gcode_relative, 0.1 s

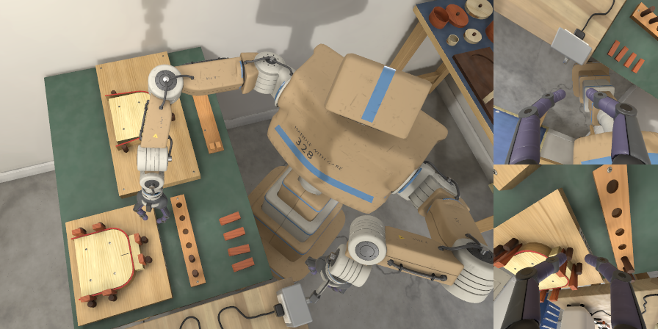R 523 -313 121, 30 9 -95, -49 87 -8, 28, tips 0 -23 146, 0 22 147. L 361 189 333, 0 0 -100, 0 -100 0, 32, tips 0 24 146, 0 -24 147. Base. Camera 604 61 1327, -33 -21 -92, -65 76 6

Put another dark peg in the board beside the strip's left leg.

T1 G91 G1 X0.6 Y29.5 Z-0.5 A-0.2 B1.3 C4.0 S28.2
T2 G91 G1 X0.0 Y0.0 Z0.0 A0.0 B0.0 C0.0 S32.3
